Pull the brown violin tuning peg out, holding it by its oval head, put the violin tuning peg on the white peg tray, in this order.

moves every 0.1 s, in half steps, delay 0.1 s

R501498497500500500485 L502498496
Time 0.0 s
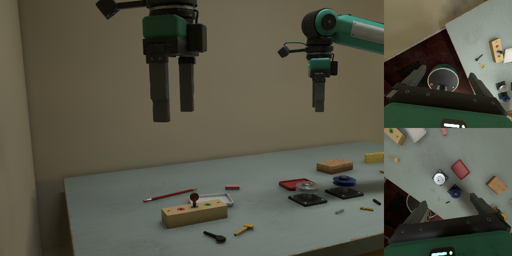C508 R582529494500600500526500597110e672494509 L493517382499600500526500597110e530475296

R492500493499498503500
R476504486496494509483 L501498497
R456510479494490515500
R439516473495486519485
R423520465496484521500
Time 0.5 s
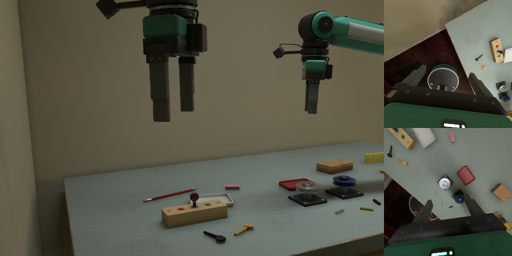C508 R574532491492600497520505598070e670493509 L493516382499600500526500597110e530475296

R414522461494482522485
R411524461495480524500
R411526461497480523486e443474498
R410528459498480524500
R411528461498480524500
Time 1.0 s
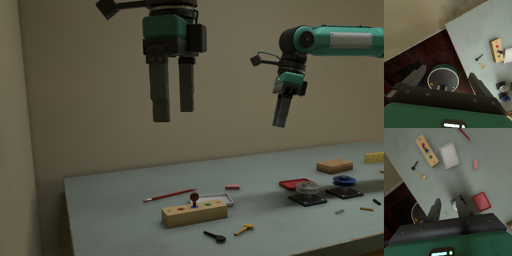C508 R550539481474596489501511599036e657487509 L493517382499600500526500597110e530475296

R414530461498480524500
R414532461500482525500
R414536461500482525500e435500491
R414538461500482525500e434504489
R419542463501482527500e436512488
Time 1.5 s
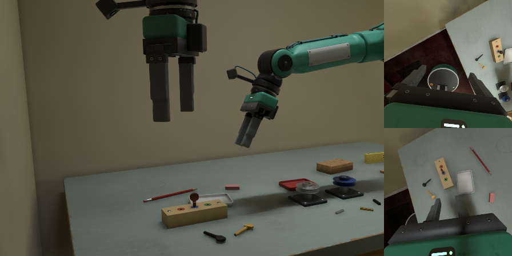C508 R526549471456588482480510597036e640486508 L493517382499600500526500597110e530475296

R422546464503482526500
R432546469503486526500
R447544475500488525500
R465538483499490523500
R478530489499494519500
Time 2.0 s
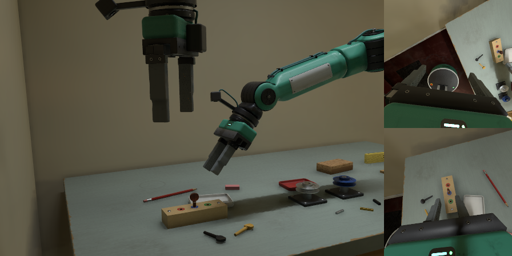C508 R507562463440577476465503594036e625491504 L493517382499600500526500597110e530475296

R489518493500496512500
hold
R501498497501500502500
hold
hold
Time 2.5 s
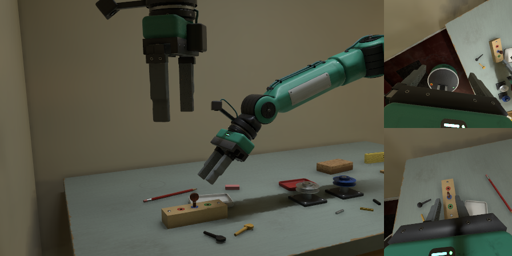C508 R505566462436572474462500593036e624495504 L493517382499600500526500597110e530475296

R495508496
R485522490500502500500
R479530487500504500500e459506484
R477528488501504502500
R481522490
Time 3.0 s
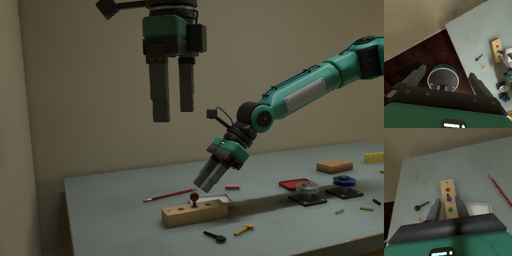C508 R501571461435572475464500593036e619496503 L493517382499600500526500597110e530475296

R487516494500502500500
R494508497
R497502495
hold
hold
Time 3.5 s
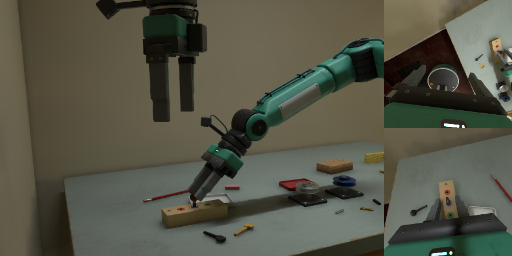C508 R498575460435572476465500594036e615497501 L493517382499600500526500597110e530475296

R501498497501500502464
hold
hold
hold
hold
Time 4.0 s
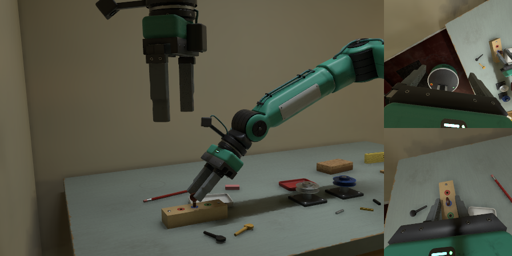C508 R498575460434572476465500594035e615498501 L493517382499600500526500597110e530475296

hold
R502496499
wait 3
R502494499
R503490498
R503486498
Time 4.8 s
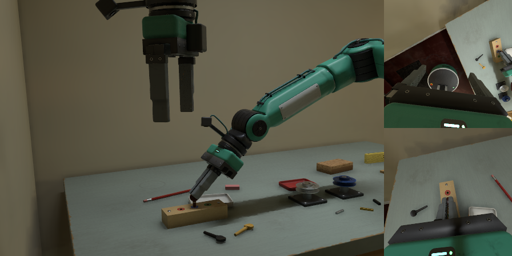C508 R498575460434572476465500594005e615498501 L493517382499600500526500597110e530475296

R503482498
R502480496
R502474496
R502468496
R503472498
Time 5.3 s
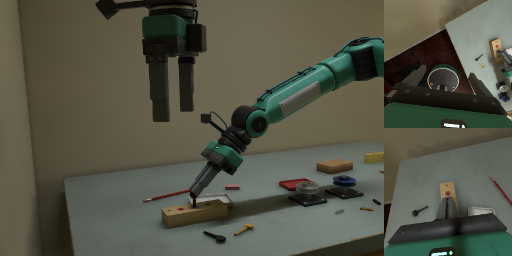C508 R498571460435572476465500594005e615497501 L493516382499600500526500597110e530475296

R501476497
R499472498
R502474499e496488498
R503478498
R502488496
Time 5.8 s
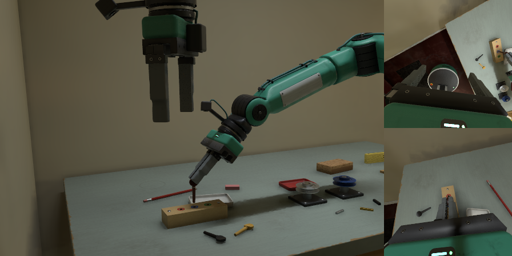C508 R498565460434571476465500594005e617494501 L493517382499600500526500597110e530475296

hold
hold
hold
R502496496
R503494494
hold
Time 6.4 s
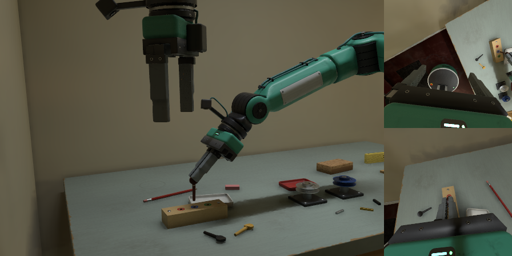C508 R498564460434571476465500594005e617493501 L493517382499600500526500597110e530475296

hold
hold
R506496503511490503500
R510494510526480506500
R514494520539468508500
R517496525547456510500
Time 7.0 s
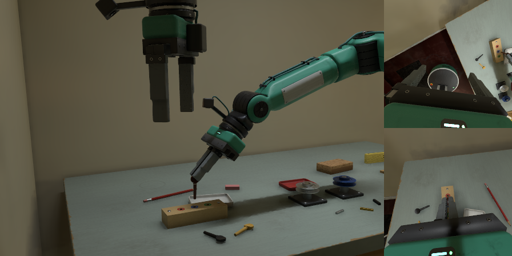C508 R499563461434572478458490590005e618492502 L493517382499600500526500597110e530475296

R519498530555446512500e512496505
R521500534562440513500e515494506
R521502534564438512500e514492504
R523506533563438510500e514494504
R523508533563438510500e515502506
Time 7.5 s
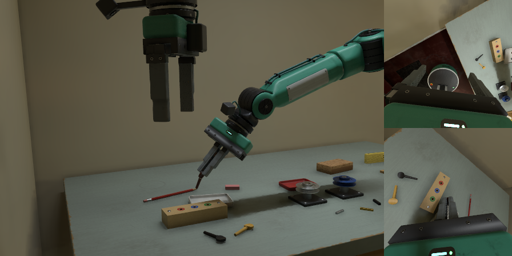C508 R504564470436575484426446541005e623491504 L493517382499600500526500597110e530475296

R521510534562436508500e512502505
R520514532561434507500e508500502
R519516530561436507500e515514506
R520520528563436506500e513522506
R519524526562434504500e504510502
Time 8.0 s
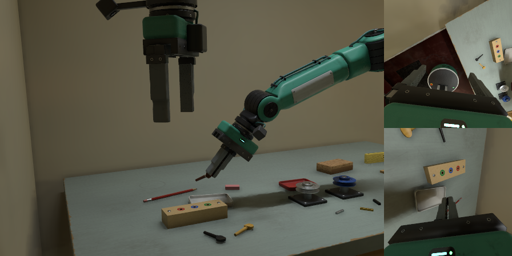C508 R509568480438578491432440458005e629492505 L493517382499600500526500597110e530475296

R515528522561434502500
R512530516560434500500e496518500
R509528511553442500500
R507524508544454500500
R504518502534466499500
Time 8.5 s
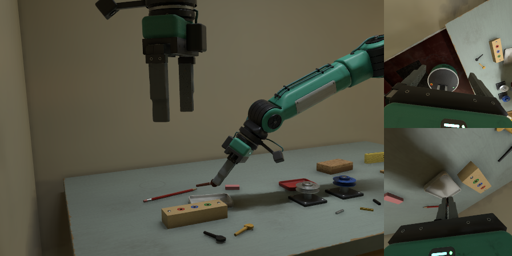C508 R513576486439580498478481404005e630495506 L493517382499600500526500597110e530475296

R503512501524478498500
R502504499512488498500
hold
hold
R503510498
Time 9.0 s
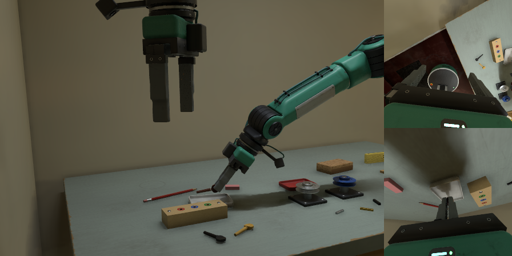C508 R513580487441580502497500400004e628495506 L493517382499600500526500597110e530475296

R503520498501500502500
R503522498
R502516499501502502500
R501510497
R501508497
